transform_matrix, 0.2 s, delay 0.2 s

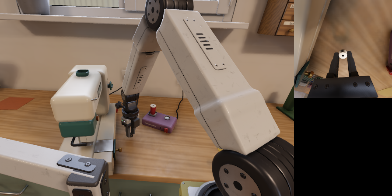R 485 242 897, 0 0 -100, 78 -63 0, 19. Camera -46 155 1348, 89 3 -46, 6 -100 3
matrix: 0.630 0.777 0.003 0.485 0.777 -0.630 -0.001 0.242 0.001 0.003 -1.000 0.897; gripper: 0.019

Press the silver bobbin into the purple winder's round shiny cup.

matrix: 0.818 0.575 0.003 0.524 0.575 -0.818 -0.001 0.188 0.002 0.002 -1.000 0.933; gripper: 0.000
